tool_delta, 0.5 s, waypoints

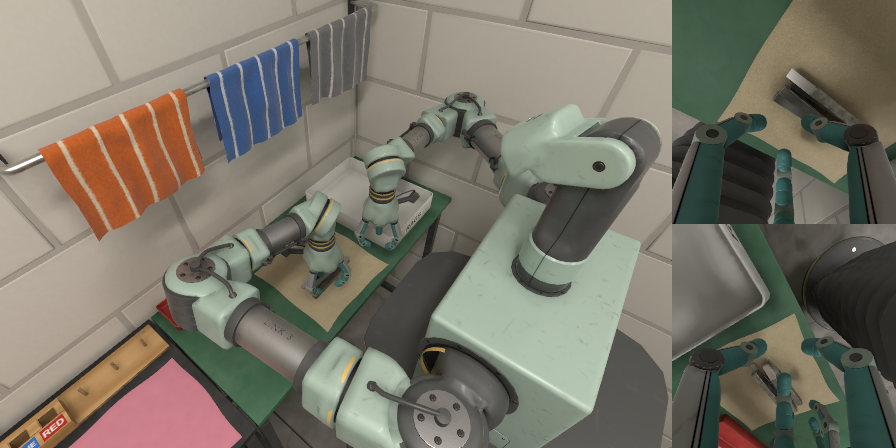R 90 703 624, 0 100 0, -15 0 -99, 44, tips 0 -30 146, 26 15 146, -26 15 147. L -48 744 523, 0 100 0, -43 0 90, 44, tips 0 30 147, 26 -15 147, -26 -15 147. Base. Camera 1625, -2 72 70, 100 3 0

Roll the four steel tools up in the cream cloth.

R507527529500500500501t500500500i500500500m500500500 L515450502501500537499t500500500i500500500m500500500 B500500500
